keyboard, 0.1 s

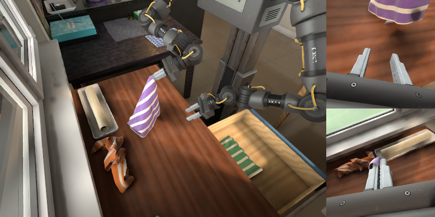R -52 526 629, -88 42 -24, -26 1 97, 2. L 121 704 566, -77 64 -1, -1 0 100, 41. Camera 1606, -1 76 65, 100 1 0

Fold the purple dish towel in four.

R> x2
